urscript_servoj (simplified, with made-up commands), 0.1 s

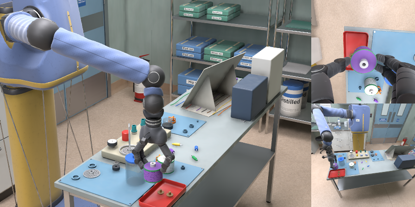R joints 105 38 -127 72 -67 19 -55, 918 -433 102, -1 1 -100, -100 0 1, 64, tips 0 -44 172, 15 43 174, -15 43 174. Torso joints 795. Base. Camera 1767 -1875 1052, -46 80 -38, 87 50 0
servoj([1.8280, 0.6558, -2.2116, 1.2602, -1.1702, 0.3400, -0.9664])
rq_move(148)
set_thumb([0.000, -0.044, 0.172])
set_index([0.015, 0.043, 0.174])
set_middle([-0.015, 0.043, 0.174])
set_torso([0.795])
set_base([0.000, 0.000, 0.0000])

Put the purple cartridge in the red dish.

servoj([1.7518, 0.6291, -2.1878, 1.1249, -1.1586, 0.3380, -1.0486])
rq_move(172)
set_thumb([0.000, -0.033, 0.170])
set_index([0.015, 0.034, 0.173])
set_middle([-0.015, 0.034, 0.173])
set_base([0.000, 0.000, -0.0003])
